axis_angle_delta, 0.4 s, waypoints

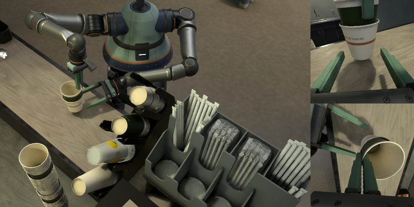R 398 -319 1211, 8 -9 -99, 60 -79 12, 3. L 408 -305 1128, 29 -95 -14, -96 -29 -1, 80. Camera 1353 -217 2258, -61 16 -78, 18 98 6

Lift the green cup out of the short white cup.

right position: 0.0 0.0 0.0; rotation: 0.27 -0.96 0.10 0.1; gripper: 0.3
left position: 1.5 -4.7 1.4; rotation: -0.56 -0.82 -0.15 0.5
